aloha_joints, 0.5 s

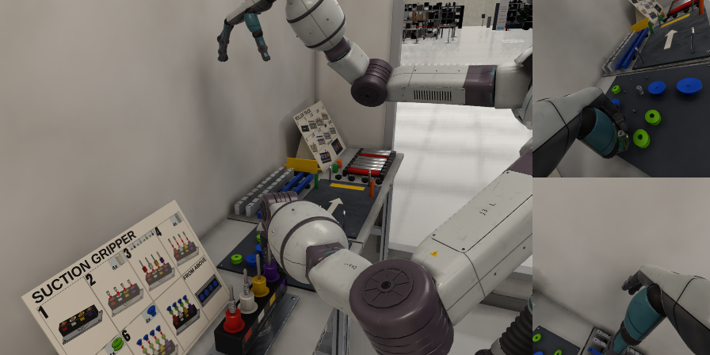R joints 97 11 -34 76 33 -111 31, 836 -53 582, 0 0 -100, 100 0 0, 119, tips 21 -14 152, 30 130 154, 6 130 155. L joints 62 49 -66 103 61 -51 5, 673 142 32, 0 0 -100, -71 71 0, 8, tips 22 -43 153, 34 -72 154, 9 -70 155. Torso joints 542. Base. Camera 262 1032 670, 40 -84 -36, -91 -42 -4
[1.087, 0.852, -1.152, 1.796, 1.056, -0.891, 0.087, 0.06, 0.022, -0.043, 0.153, 0.034, -0.072, 0.154, 0.009, -0.070, 0.155, 1.692, 0.184, -0.597, 1.321, 0.580, -1.932, 0.549, 1.00, 0.021, -0.014, 0.152, 0.030, 0.130, 0.154, 0.006, 0.130, 0.155, 0.542, 0.000, 0.000, 0.000]

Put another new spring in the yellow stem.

[1.103, 0.859, -1.141, 1.815, 1.069, -0.916, 0.094, 0.00, 0.022, -0.050, 0.151, 0.033, -0.069, 0.154, 0.009, -0.066, 0.153, 1.692, 0.185, -0.597, 1.323, 0.580, -1.932, 0.549, 1.00, 0.021, -0.014, 0.152, 0.030, 0.130, 0.154, 0.006, 0.130, 0.155, 0.542, 0.000, 0.000, 0.000]
